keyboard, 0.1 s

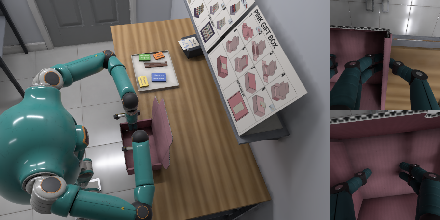R -38 1279 490, -1 100 5, -15 -5 99, 57, tips 0 -37 145, 12 37 146, -12 38 147. L -87 1259 648, 0 100 -1, -22 1 98, 4, tips 0 12 143, 12 -9 145, -12 -10 144. Base. Camera 2120, 6 86 51, 100 -7 0

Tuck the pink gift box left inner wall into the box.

R> thumb 0 -1 0 L> x4
